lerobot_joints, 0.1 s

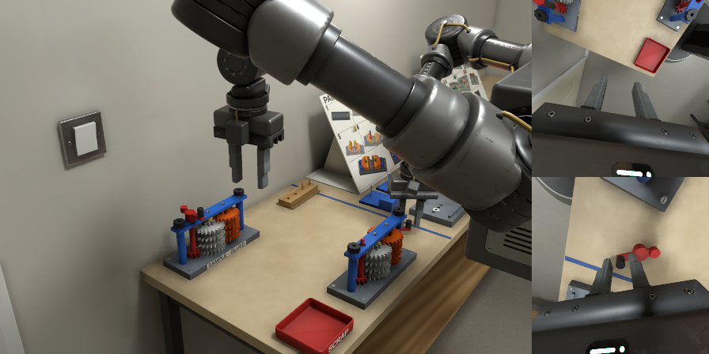R joints 96 27 -124 127 -61 -14 -122, 385 -211 837, 0 0 -100, 80 59 0, 28. L joints 130 32 -119 112 -72 28 85, 487 252 1098, 0 0 -100, -98 -18 0, 41. Torso joints 736. Base. Camera -69 867 1487, 58 -69 -42, -77 -64 -2
{"right_j1.pos": 95.6, "right_j2.pos": 27.3, "right_j3.pos": -124.5, "right_j4.pos": 127.0, "right_j5.pos": -60.9, "right_j6.pos": -14.2, "right_j7.pos": -122.0, "right_grip.pos": 25, "left_j1.pos": 129.9, "left_j2.pos": 32.5, "left_j3.pos": -119.4, "left_j4.pos": 112.0, "left_j5.pos": -72.0, "left_j6.pos": 28.1, "left_j7.pos": 85.4, "left_grip.pos": 37, "t1.pos": 736.1, "forward.pos": 0.0, "left.pos": 0.0, "turn_left.pos": 0.0}

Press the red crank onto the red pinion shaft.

{"right_j1.pos": 95.4, "right_j2.pos": 27.4, "right_j3.pos": -124.5, "right_j4.pos": 126.9, "right_j5.pos": -60.8, "right_j6.pos": -14.4, "right_j7.pos": -122.2, "right_grip.pos": 25, "left_j1.pos": 129.9, "left_j2.pos": 32.4, "left_j3.pos": -119.4, "left_j4.pos": 111.9, "left_j5.pos": -72.0, "left_j6.pos": 28.1, "left_j7.pos": 85.4, "left_grip.pos": 38, "t1.pos": 736.2, "forward.pos": 0.0, "left.pos": 0.0, "turn_left.pos": 0.0}
